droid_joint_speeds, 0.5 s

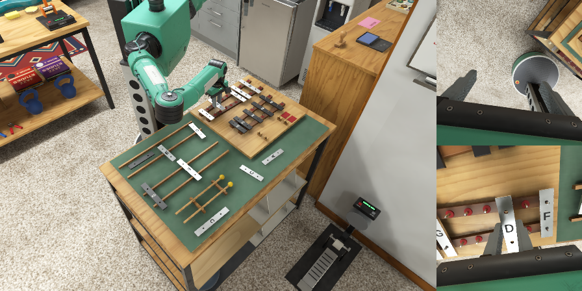R joints 94 47 -102 132 -93 81 111, 410 -167 80, -2 1 -100, -45 -89 0, 23. L joints 115 78 -84 122 -68 112 -132, 402 398 310, 0 0 -100, 0 -100 0, 110. Torso joints 609. Base. Camera 788 -1220 1054, -22 62 -76, 94 33 0

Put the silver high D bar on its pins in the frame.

[-0.05, -0.01, -0.02, -0.01, -0.08, -0.03, 0.01, 0.87, 0.00, 0.00, 0.00, 0.00, 0.00, 0.00, 0.00, 0.00, 0.000, 0.000, 0.000, 0.000]
